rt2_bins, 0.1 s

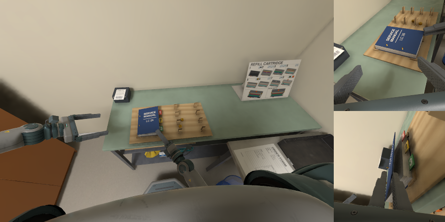R 467 -2 64, 88 46 -9, -1 -17 -98, 13. L 513 310 165, 40 -75 -53, -88 -47 0, 128. Base. Head -8 53. Camera 126 -8 738, 60 -9 -80, -14 -99 0

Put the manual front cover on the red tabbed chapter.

0 128 127 128 128 128 128 229 128 128 128 128 128 128 0 128 128 128 128 128
